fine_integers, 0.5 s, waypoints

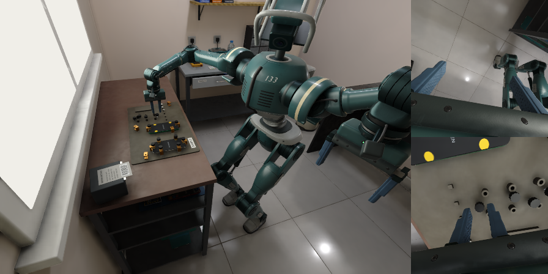R 424 -436 53, 0 0 -100, 98 -22 0, 27. L 304 464 318, 0 0 -100, 0 -100 0, 110. Base. Camera 736 529 649, -44 -64 -62, -84 54 4
42435,-43597,5291,-24494,-19634,-33,2743,30443,46419,31848,31416,-2,1,11000,0,0,0

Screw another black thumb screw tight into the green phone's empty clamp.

42438,-43691,3197,-24192,-20018,-27,2742,30452,46426,31843,31418,-3,-1,11000,-12,-15,-1
